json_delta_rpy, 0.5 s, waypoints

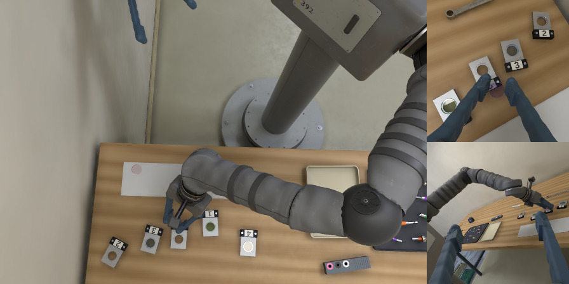R 361 -245 302, 28 96 -7, 87 -29 -39, 124. L 655 78 49, 52 10 -85, 18 -98 0, 26. Camera 599 152 1013, -17 -16 -97, -73 69 1

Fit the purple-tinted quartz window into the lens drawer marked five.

{"right": {"position": {"x": -0.1, "y": 0.2, "z": 0.0}}, "left": {"position": {"x": 30.0, "y": 39.0, "z": -11.3}, "rotation": {"roll": 0.6, "pitch": -3.6, "yaw": 5.1}, "grip": 0.18}}
